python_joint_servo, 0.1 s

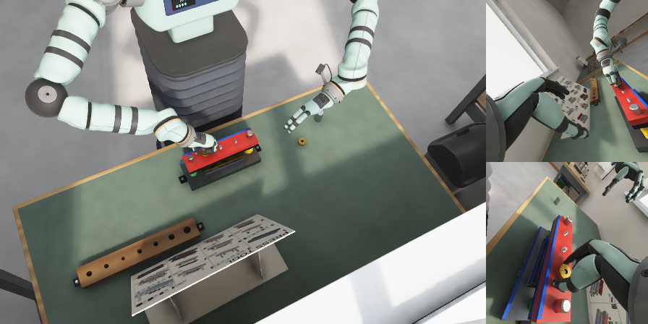R joints 58 59 -87 114 69 -36 19, 368 -119 125, 0 -1 -100, 40 92 -1, 20, tips 13 16 105, 12 61 105, 5 36 61. L joints 45 61 -54 97 144 -42 -48, 456 124 254, 0 -53 -85, -37 79 -49, 69, tips 13 2 105, 20 -80 105, 5 -81 105. Torso joints 426. Base. Camera 924 -313 1229, -39 23 -89, 44 90 4
right.servo_j([1.010, 1.033, -1.512, 1.993, 1.196, -0.624, 0.330])
right.gripper.move(0.020)
right.move_thumb(0.013, 0.016, 0.105)
right.move_index(0.012, 0.061, 0.105)
right.move_middle(0.005, 0.036, 0.061)
left.servo_j([0.777, 1.059, -0.946, 1.699, 2.507, -0.730, -0.832])
left.gripper.move(0.069)
left.move_thumb(0.013, 0.002, 0.105)
left.move_index(0.020, -0.080, 0.105)
left.move_middle(0.005, -0.081, 0.105)
torso.move(0.426)
base.move(0.000, 0.000, 0.000)

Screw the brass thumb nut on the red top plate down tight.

right.servo_j([1.112, 1.005, -1.591, 1.865, 1.795, -0.603, -0.452])
right.gripper.move(0.019)
right.move_thumb(0.013, 0.017, 0.105)
right.move_middle(0.005, 0.036, 0.063)
left.servo_j([0.778, 1.062, -0.947, 1.703, 2.506, -0.727, -0.830])
left.move_thumb(0.012, 0.003, 0.105)
left.move_index(0.020, -0.081, 0.105)
left.move_middle(0.005, -0.080, 0.105)
